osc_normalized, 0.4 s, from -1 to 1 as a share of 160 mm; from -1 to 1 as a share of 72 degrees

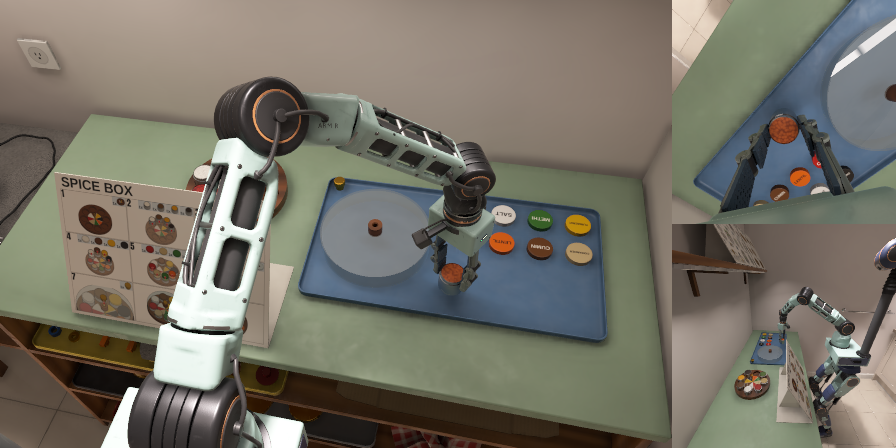R 477 -287 90, 0 -2 -100, 53 85 -1, 49. Base. Camera -165 -257 1043, 59 18 -79, 22 -97 -6

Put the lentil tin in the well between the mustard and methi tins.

[0.220, 0.524, 0.162, 0.000, 0.000, 0.067, 0.44, 0.000, 0.000, 0.000]
